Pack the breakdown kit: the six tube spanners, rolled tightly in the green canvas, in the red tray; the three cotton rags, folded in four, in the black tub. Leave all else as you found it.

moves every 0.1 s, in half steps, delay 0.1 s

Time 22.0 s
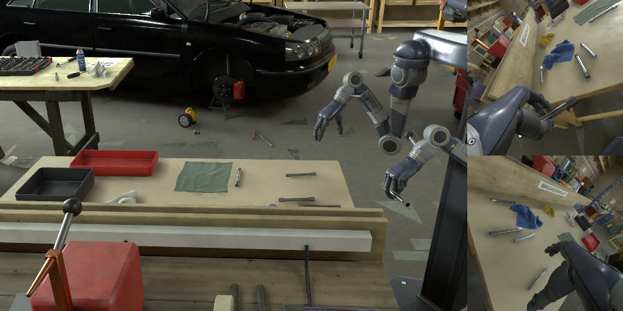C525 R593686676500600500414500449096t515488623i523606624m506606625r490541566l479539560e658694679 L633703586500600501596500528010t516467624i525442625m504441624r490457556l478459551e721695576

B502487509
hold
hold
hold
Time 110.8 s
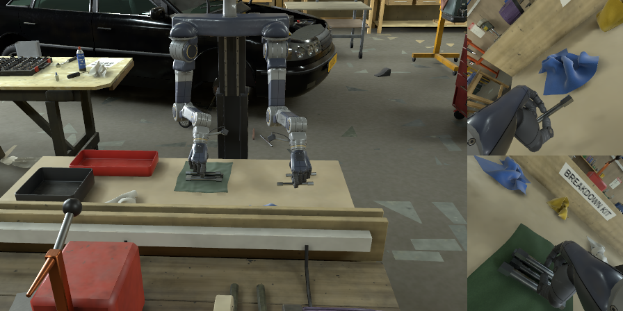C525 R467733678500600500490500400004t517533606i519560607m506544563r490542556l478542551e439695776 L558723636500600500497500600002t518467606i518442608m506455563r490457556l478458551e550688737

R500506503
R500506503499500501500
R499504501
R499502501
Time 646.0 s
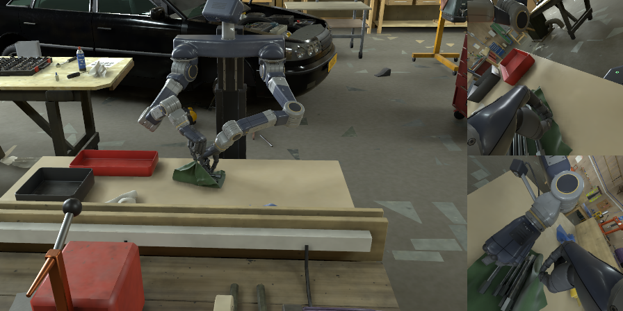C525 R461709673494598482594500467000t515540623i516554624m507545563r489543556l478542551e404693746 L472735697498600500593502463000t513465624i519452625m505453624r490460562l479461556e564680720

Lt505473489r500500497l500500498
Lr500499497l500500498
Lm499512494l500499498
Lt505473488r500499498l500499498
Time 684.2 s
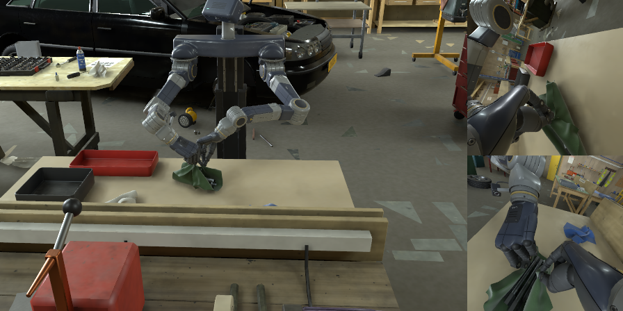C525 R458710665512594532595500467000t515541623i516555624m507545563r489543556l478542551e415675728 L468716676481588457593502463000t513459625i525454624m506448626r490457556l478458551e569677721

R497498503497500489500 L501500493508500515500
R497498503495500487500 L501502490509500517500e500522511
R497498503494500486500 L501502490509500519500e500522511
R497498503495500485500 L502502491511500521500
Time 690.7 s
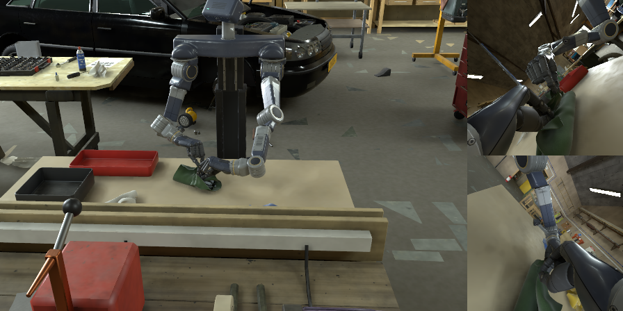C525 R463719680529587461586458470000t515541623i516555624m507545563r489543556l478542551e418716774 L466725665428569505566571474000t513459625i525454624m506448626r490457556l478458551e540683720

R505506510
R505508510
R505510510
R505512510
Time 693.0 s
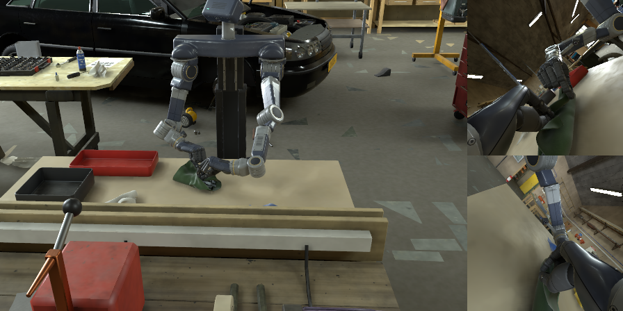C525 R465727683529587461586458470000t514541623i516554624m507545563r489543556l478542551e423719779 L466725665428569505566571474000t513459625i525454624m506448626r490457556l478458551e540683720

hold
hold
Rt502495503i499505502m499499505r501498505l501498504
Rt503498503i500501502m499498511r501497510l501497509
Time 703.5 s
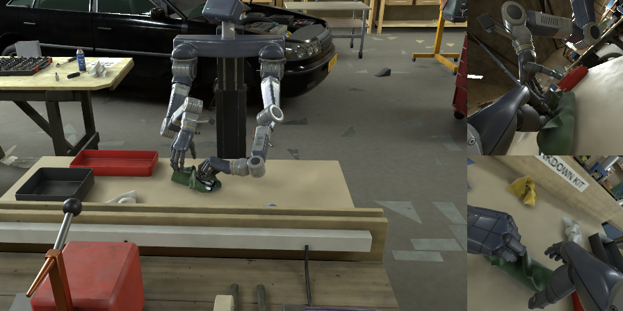C525 R451716675506599512454514412092t515493624i521600625m504600625r487601621l473597606e428706748 L466725665428569505566571474000t513459625i525454624m506448626r490457556l478458551e540683720

R500510503496500502500
R501510501496500502500
R501510501
R501510501497500503500
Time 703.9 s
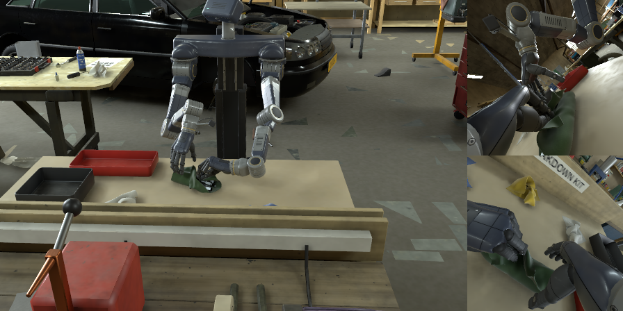C525 R451719675505599510454511412092t515493624i521600625m504600625r487601621l473597606e428708750 L466725665428569505566571474000t513459625i525454624m506448626r490457556l478458551e540683720

R501510501497500503500
R501510501496500502500
R499510501496500502500
R500510503
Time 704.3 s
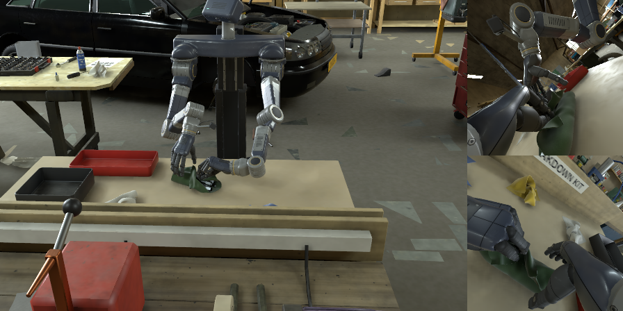C525 R451721675504600507454508412092t515493624i521600625m504600625r487601621l473597606e428709752 L466725665428569505566571474000t513459625i525454624m506448626r490457556l478458551e540683720

R501510501497500500500
R501510501496500502500
R501510501
R499510501499500501500
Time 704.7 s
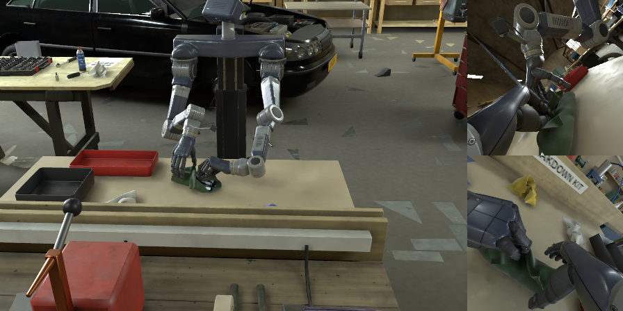C525 R451724675503600505454506412092t515493624i521600625m504600625r487601621l473597606e428711754 L466725665428569505566571474000t513459625i525454624m506448626r490457556l478458551e540683720

R499512501499498501500
R500512503496500502500
R501510501
R501508501
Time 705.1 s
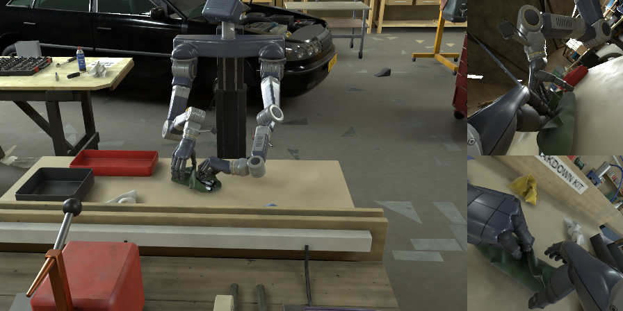C525 R451726675502600503454504411092t515493624i521600625m504600625r487601621l473597606e428712756 L466725665428569505566571474000t513459625i525454624m506448626r490457556l478458551e540683720

R501510501499498501500
R501512501
R499510501499500501500
R499510501
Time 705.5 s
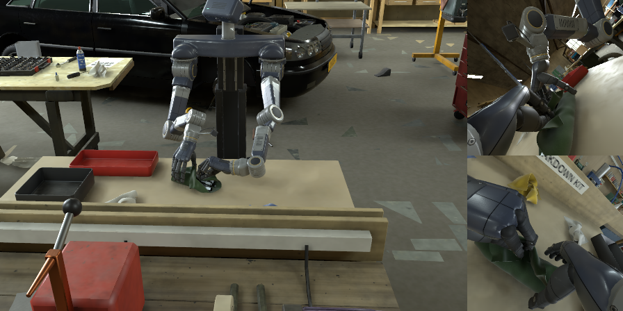C525 R451729674501600503454503411092t515493624i521600625m504600625r487601621l473597606e428713758 L466725665428569505566571474000t513459625i525454624m506448626r490457556l478458551e540683720

R500510503497500500500
R501510501497500500500
R501510501
R501510501499500501500e494500503
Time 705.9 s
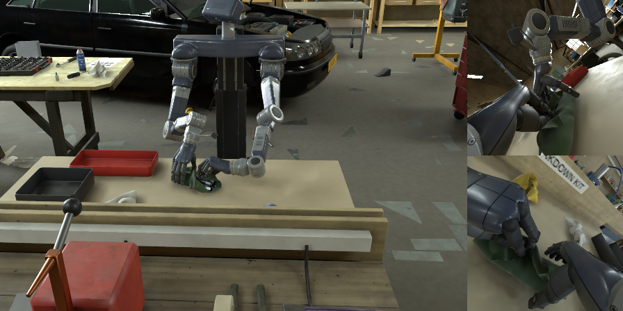C525 R451731674501600501454502411092t515493624i521600625m504600625r487601621l473597606e429714760 L466725665428569505566571474000t513459625i525454624m506448626r490457556l478458551e540683720

R501510501e494502503
R499510501497500500500e499504504
R499508501
R500502503499500501500
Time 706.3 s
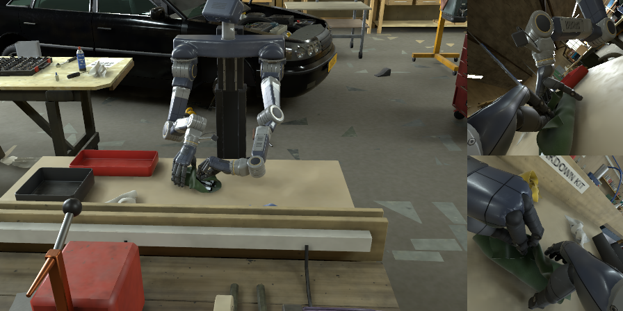C525 R451734674500600500454500411092t515493624i521600625m504600625r487601621l473597606e428715761 L466725665428569505566571474000t513459625i525454624m506448626r490457556l478458551e540683720

hold
hold
Rt500504500i500496500m500497500r500496500l500496502
Rt500512500i500488500m500488500r500488500l500495502
Rt500505501i500497501m500499500r500494500l500499501
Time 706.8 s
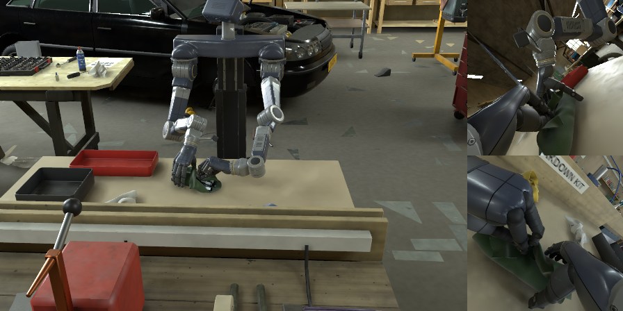C525 R451734674500600500454500411087t515496624i521597625m504598625r487598621l473594607e428715761 L466725665428569505566571474000t513459625i525454624m506448626r490457556l478458551e540683720

Rt500501500i500498500m500499500l500499501
Rt501500500m500500499r500497500l500498501
Rt500506500i500496500m500496500
Rt500501500i500499500m500498500r500498500
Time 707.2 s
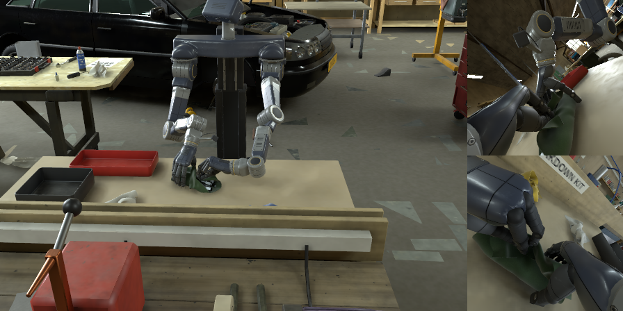C525 R451734674500600500454500411077t515501625i521592625m504594625r487591621l473592608e428715761 L466725665428569505566571474000t513459625i525454624m506448626r490457556l478458551e540683720

Rt500503500i500497500m500495501r500499500
Ri500499500m500499500r500497500l500498501
Rt500500499i500499500m500498500r500499500l499500500
Rt500501500i500499500r500496500l500496500
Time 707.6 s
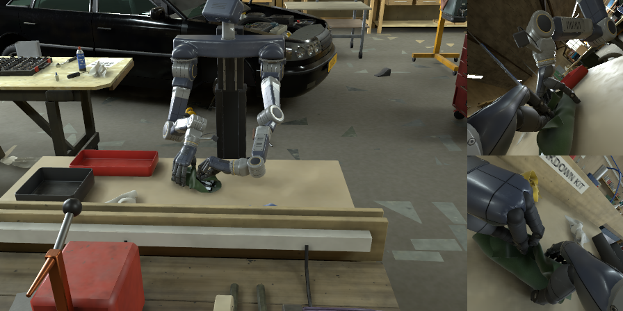C525 R451734674500600500454500411071t515504625i521590626m504590625r487588621l472590609e428715761 L466725665428569505566571474000t513459625i525454624m506448626r490457556l478458551e540683720

Rt500506500i500496500m500497500r500496500
Rt500502500i500501500m500499500r500498500l500499500
R503500503t500506500i500498500m500498500r500499500l500499500
Rt500509500i500496500m500497500r500498500l500498500
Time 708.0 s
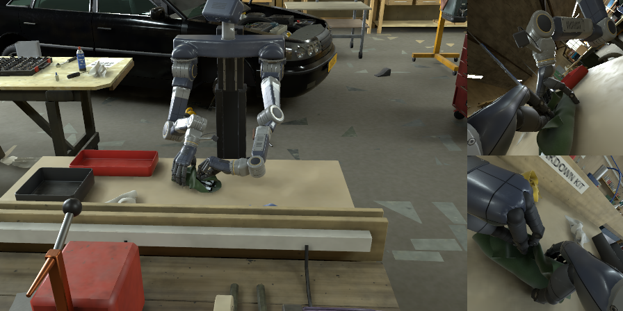C525 R451734675500600500454500411066t515507624i521589626m504588625r487585621l472587609e428715761 L466725665428569505566571474000t513459625i525454624m506448626r490457556l478458551e540683720

R502498504t500506500i500497500m500498500
R502498504i500498500m500498500r500497500l500498500
Ri500498500r500496500l500498500
Rt500502500
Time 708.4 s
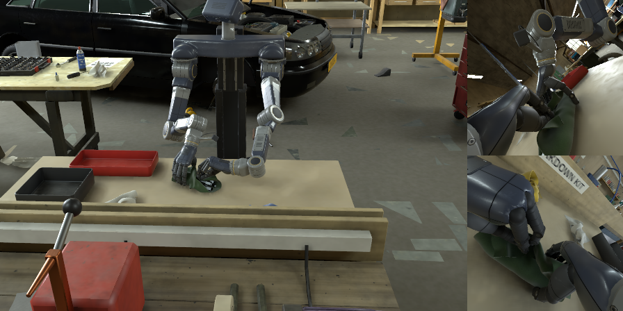C525 R452734675500600500454500411061t515510625i521586626m504586625r487584622l473584609e428715761 L466725665428569505566571474000t513459625i525454624m506448626r490457556l478458551e540683720

R502500504t500501500i500499500
hold
hold
R501498501t500501500
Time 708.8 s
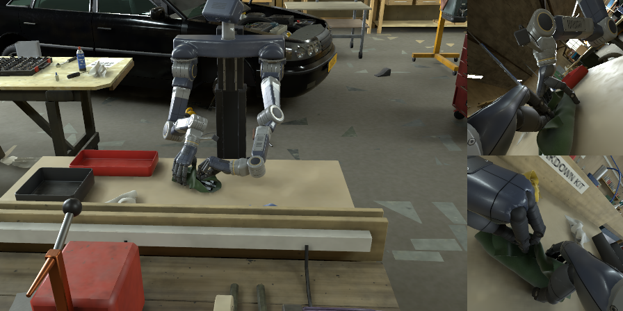C525 R452734675500600500454500411062t515509625i521586626m504586625r487583622l473583609e428715762 L466725665428569505566571474000t513459625i525454624m506448626r490457556l478458551e540683720

hold
hold
hold
Rt500504500i500498500m500499500
Rt500509500i500496500m500498500
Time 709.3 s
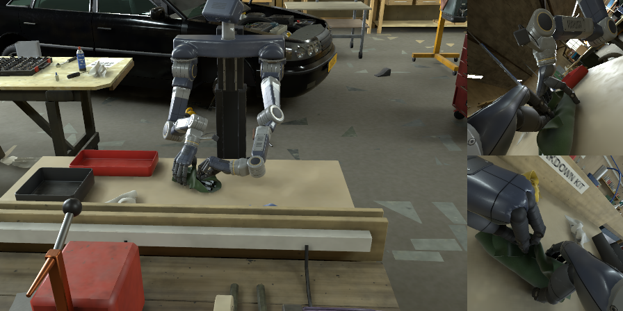C525 R452734675500600500454500411062t515509625i521586626m504586625r487583622l473583609e428715762 L466725665428569505566571474000t513459625i525454624m506448626r490457556l478458551e540683720

hold
Rt501509500i500496500m500498500r500497500l500499500
Ri500495500m500497500
Rt501509499
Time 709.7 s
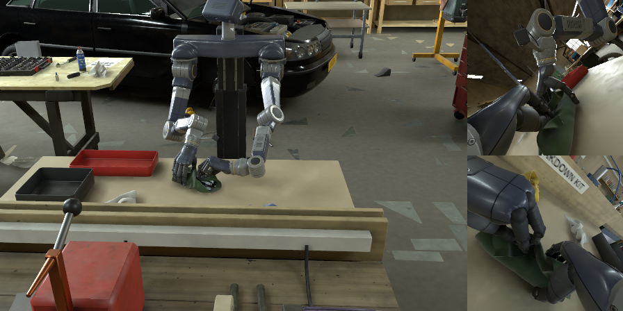C525 R452734675500600500454500411060t515510625i521585626m504585626r487583622l473582609e428715761 L466725665428569505566571474000t513459625i525454624m506448626r490457556l478458551e540683720

hold
hold
Rt500510500i500495500r500496500l500499500
hold
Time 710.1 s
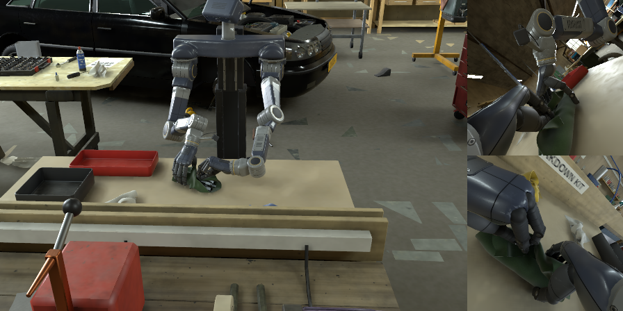C525 R452734675500600500454500411059t515510624i521585626m504584626r487583622l472582609e428715761 L466725665428569505566571474000t513459625i525454624m506448626r490457556l478458551e540683720

hold
Rt500510499m500497499
hold
hold
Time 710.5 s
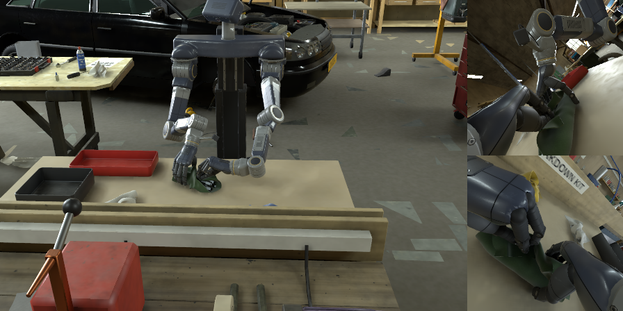C525 R452734675500600500454500411059t515510624i521585626m504584625r487582622l472581609e428715761 L466725665428569505566571474000t513459625i525454624m506448626r490457556l478458551e540683720

hold
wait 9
L499496504t505472487i495509496m499514492r500500501l500500501
Lt503487494i498500499m500505496r500501502
L499494504t502504499i501488502m501494499r500501505l501501504
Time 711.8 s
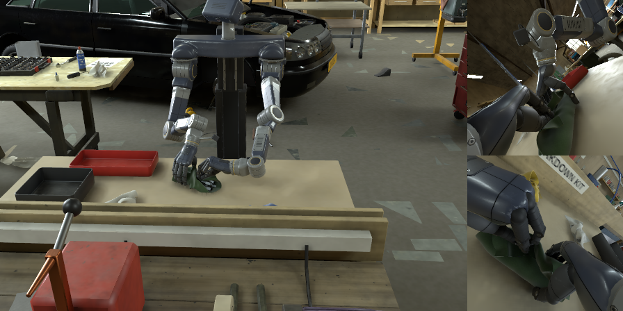C525 R452734675500600500454500411059t515510624i521585626m504584625r487582622l472581609e428715761 L466725665428569505566571474000t512459625i522453625m504448626r490457556l478458551e540683720

Ri500495500 L500492506t503510500i502485502m502490500r500502505l501502505
L500494506t503510500i501483501m501490500
L500494506i500487499m501494500r500500502
L499496504t501507500i500496499m500498500r500500502l500500502
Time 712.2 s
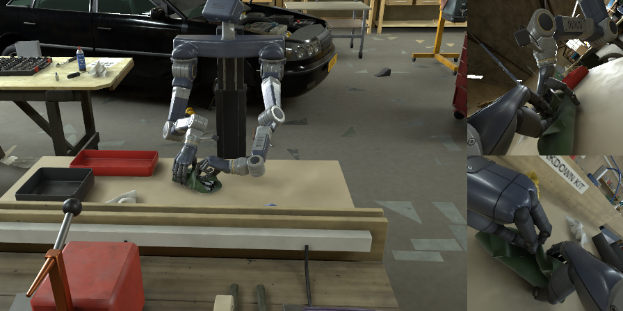C525 R452734675500600500454500411059t515510624i521585626m504584625r487582622l472581609e428715761 L466724665428569505566571474012t515466624i524439626m506438625r490459562l478460556e542684720

L499496504501502499500i500501499r500500502
Lt501505500m500501500r500500502l500500502
L500498506500500500500r500500502
Lt500499500i500501500m500502499r500501502l501501501
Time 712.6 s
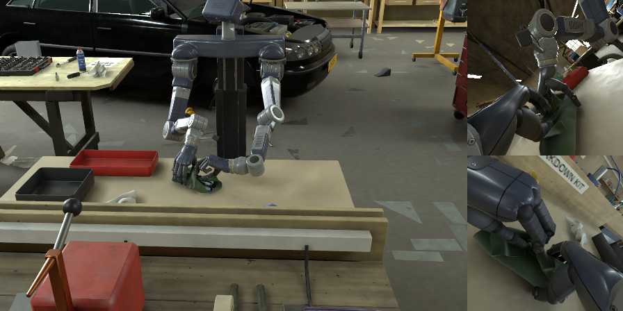C525 R452734675500600500454500411059t515510624i521585626m504584625r487582622l472581609e428715761 L465724665428569506566571474017t515469623i524437625m506437625r490459564l478460558e541683720

Lt501491498i499504499m500504498r500501499l501500499
Lt502484496i499508498m499507497r500500497l501500497
Lt502483494i499508497m499507497
Rt500508500i500494500m500497500r500497500l500498500 Lt501489496i499505498r500500497l500500498
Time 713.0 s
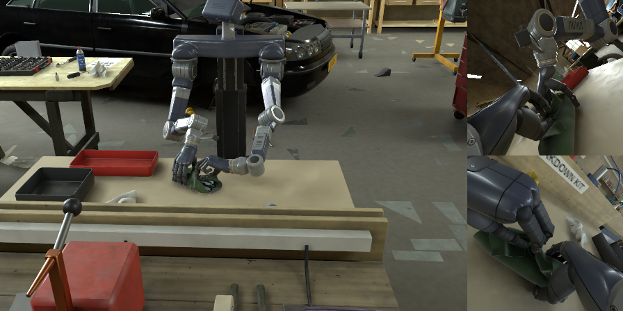C525 R452734675500600500454500411052t515516624i521583626m504582625r487580622l472581609e428715762 L465724665428569506566571474000t516458621i523443624m506443623r490459563l479460557e541684720

Rt500506499i500494499m500497500r500497500l500497500 Lt500497500i500502500m500501501r500500497l500500498
Rt500506499m500496500r500497500 L502496504t500501501i500501500m501498501l500500498
Rt500507500i500494500r500497500l500498500 Lt500503501i500502500m501498501r500500497l501499498
Rt500507500i500494500m500497500r500497500l500498500 Lt499504502m500499501l500499498
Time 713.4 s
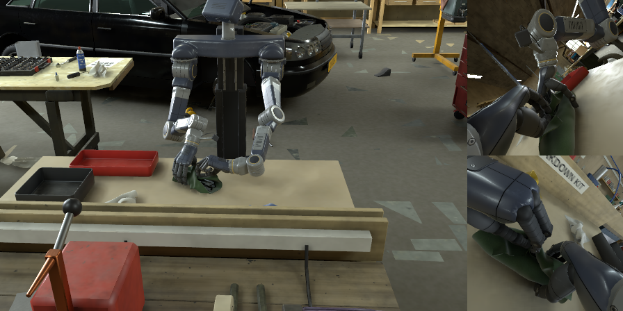C525 R452734675500600500454500411047t515519624i521581625m504579625r487577622l472578609e428715762 L466724665428569506566571474000t516457621i523442624m506445623r490459560l479460554e541684720

Ri500494500m500497500r500497500l500497500 Lt499504502i500500501m500499502r500499498
Rt500506499 Lt499504502r499499500
Rt500507499i500493500m500497500r500497500 Lr500499501l500500501
Rm500497500l500499500 Lr500500503l500501502
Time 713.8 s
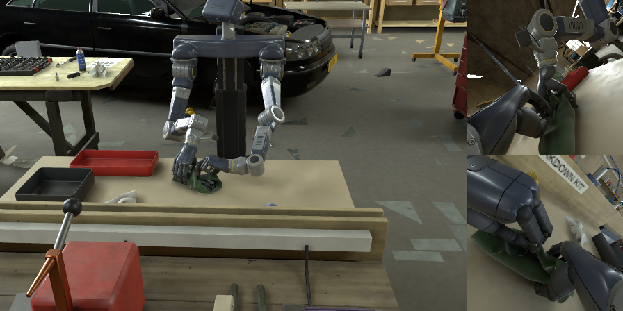C525 R452734675500600500454499411044t515520624i521580625m504578625r487575622l472575609e428715762 L465724665428569506566571474003t515461623i523442625m506443625r490459558l478459553e541684720

Rl500499500 Lt500502501l501501503
Rt500507499m500497499r500497500l500498500 Lr500501503
Ri500493499m500497499 Ll500500502
Rm500497500 Lr500500502l500500502
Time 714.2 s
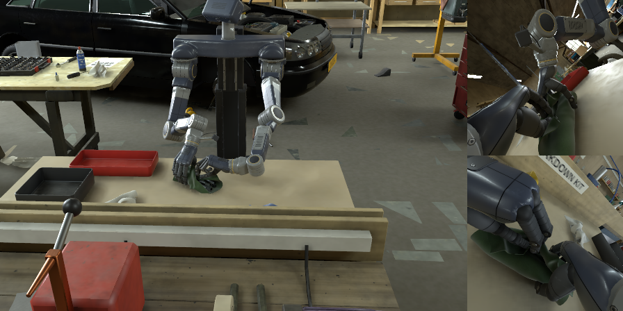C525 R452734675500600500454499411041t515521624i521578626m504576625r487573622l472574609e428715762 L465724665428569506566571474004t515462624i523442625m506443625r490459562l479460556e541684720

Lr500500502
Rt500506499r500498499l500499500
Rt500507499 Ll500500501
Rm500498499 L503492503497498497500
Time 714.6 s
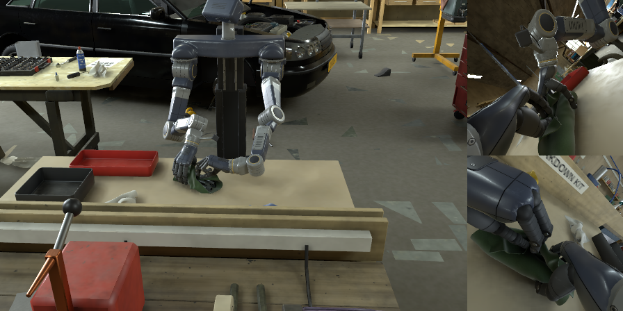C525 R452734675500600500454499411039t515522624i521577625m504575625r487571622l472573609e428715762 L465724665428569506566571474004t515462624i523442625m506443625r490459564l479460558e541684720

Ri500494499m500498499l500499500 L504482501493496496500r500500501
Rm500498500r501498500 L510472501490494493500
Rm500498500 L514466499490494491500t500501500
L515466495489496485500t500502500i500499500m500498500r500500501l500500501
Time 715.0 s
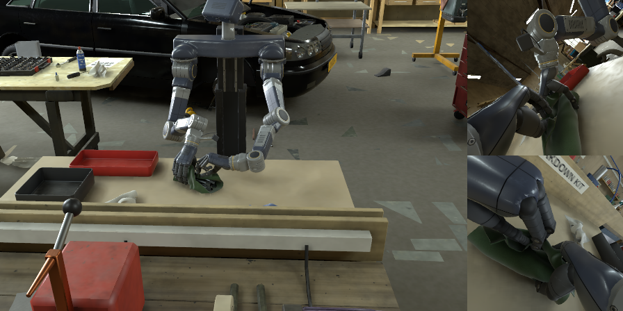C525 R452734675500600500454500411036t515524624i521576625m504574625r487570621l472572609e428715762 L467720664431573499570566473005t515463624i523442625m506443625r490459565l478460558e551688723

Rt500506499i500494500m500498500r500499500l501499500 L517468491491500481500t500505500i500495500m500494500
L517470488493502478500
L517474488495502479500
Rm500498500r500498500l500499500 L514478491496502483500
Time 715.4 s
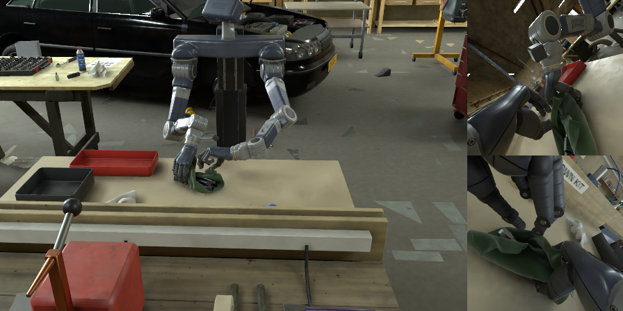C525 R452734675500600500454500411035t515524624i521575626m504573625r488570621l473571609e428715762 L471714661443582495579553469014t515468624i523438625m506438625r490459566l478460559e555682720

Rt500507499i500494499m500497500 L510484495498502490500
Rl500499500 L506492500500500494500
Rr500498500l500499500 L503496503
Rt500507499r500498500
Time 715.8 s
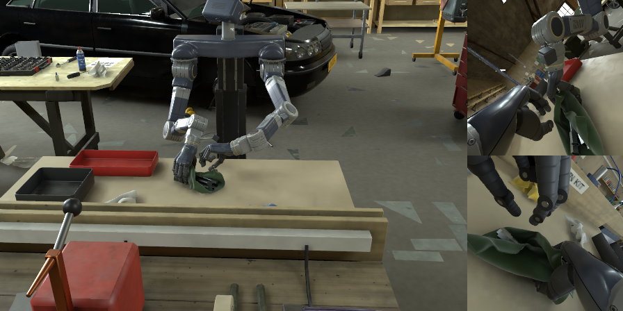C525 R452734675500600500454500411033t515524624i521574625m504572625r488569622l473570609e428715762 L473712660449586494582547468015t515468624i523438625m506437625r490459566l478460559e556679718

Ri500494499m500497499l500499500
Rr500498500l500499500
hold
hold
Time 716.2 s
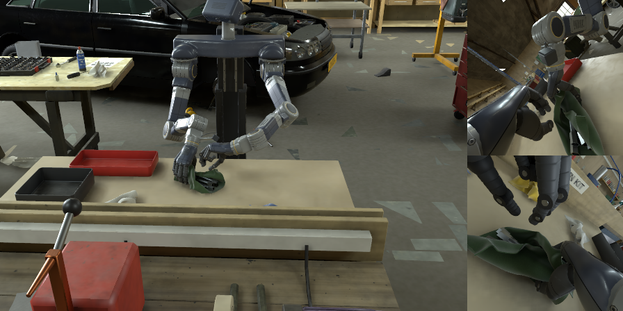C525 R452734675500600500454500411033t516524624i521573625m504572625r488568622l472569609e428715762 L473711660449586494582547468015t515468624i523438625m506437625r490459566l478460559e556679718

hold
hold
hold
Rt500508498
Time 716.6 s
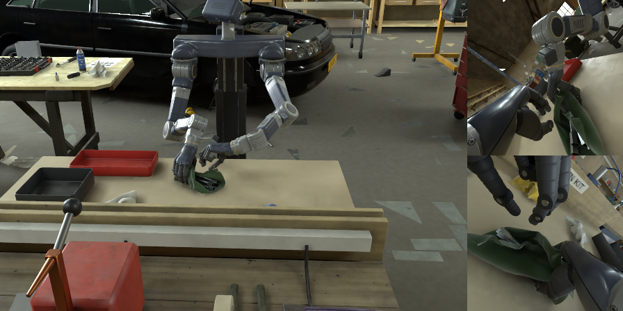C525 R452734675500600500454500411033t516524624i521573625m504572625r487567622l472569609e428715762 L473711660449586494582547468015t515468624i523438625m506437625r490459566l478460559e556679719

hold
hold
hold
hold
hold
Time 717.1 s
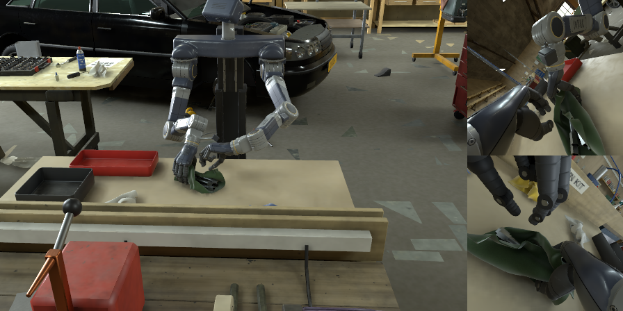C525 R452734675500600500454500411033t516525624i521573625m504572625r487567622l472569609e428715762 L473711660449586494582547468015t515468624i523438625m506437625r490459566l478460559e556679719

hold
hold
hold
hold
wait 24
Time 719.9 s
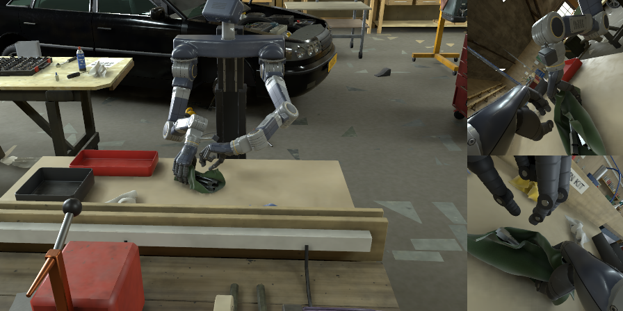C525 R452734675500600500454500411033t516525624i521573625m504572625r487567622l472569609e428715762 L473711660449586494582547468015t515468624i523438625m506437625r490459566l478460559e556679719

hold
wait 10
R502498504t500507499m500498500
Rt500502500i500499500m500501500r500504500l500504501
R502498504t499493500i500505500m500507500r500511500l500509500
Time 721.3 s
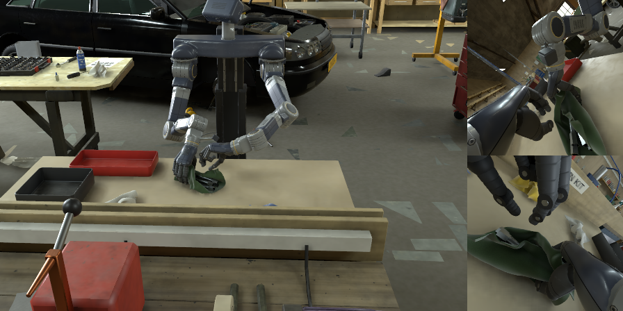C525 R452734675500600500454500411033t516525624i521573625m504572625r487567622l472569609e428715762 L473712660449586494582547468015t515468624i523438625m506437625r490459566l478460559e556679719

R502498504501500499500t499487500i500508500m500510500r500514500l500513500
R502500504t499487500i500508500r500511500
R502498504t500490500i500505500l500506500
Ri500502500l500503500
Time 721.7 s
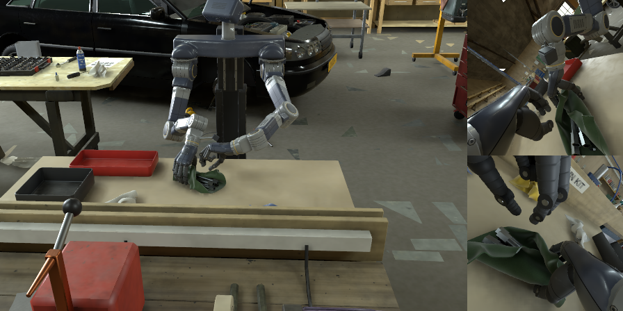C525 R452734676500600500454500411055t515511624i521582626m504581625r487582622l472582609e428715762 L473711660449586494582547468015t515468624i523438625m506437625r490459566l478460559e556679719

R502498504
Ri500499500
Rt500501500
R500498503t500505500i500498500m500499500r500495500l500494500
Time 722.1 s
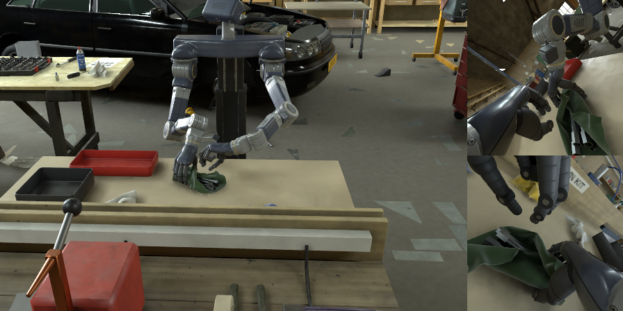C525 R452734676500600500454500411060t515507624i521583625m504582625r487583622l472585609e429715762 L473711660449586494582547468015t515468624i523438625m506437625r490459566l478460559e556679719

Rt500510500i500496500m500498500
R500500503t501515499i500494499m500497499
Rt501512499r500497500
Rt500508500i500495500m500496500r500497500l500498500
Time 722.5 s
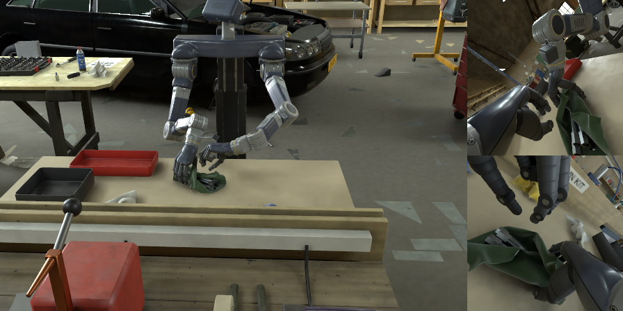C525 R452734676500600500454500411051t515515624i521581625m504581625r487578622l472579609e429715762 L473711660449586494582547468015t515468624i523438625m506437625r490459566l478460559e556679718

Rt500504500i500495500r500496500l500497500
Rt500502500i500496500
Rm500497500r500497500l501498500
Rt500502500
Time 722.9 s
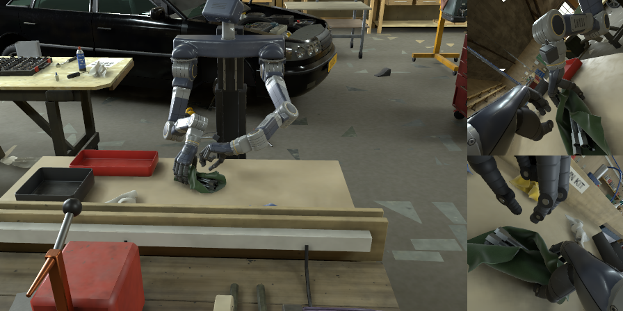C525 R452734676500600500454500411049t515516624i521580625m504579625r487574622l472576609e429715762 L473711660449586494582547468015t515468624i523438625m506437625r490459566l478460559e556679718

Rt500501500l500499500
Ri500498500
Rl500499500 L504500504t500507500i500493500m500494500
L515502511503498503500t500510500i500491500m500491500e517504505
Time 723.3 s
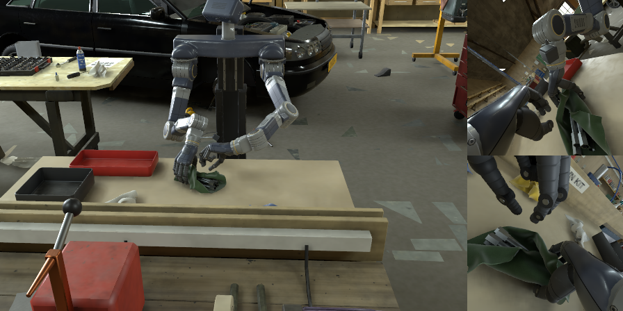C525 R452734676500600500454500411049t515515624i521579625m504578625r487573622l472575609e429715762 L473711660449586494582547468016t515468624i523437625m506437625r490459566l478460559e556680719

Rt500501500 L528506520507494504500
L541512530512492505500
Rm500499500 L547514535513492507500
L545514536513490507500
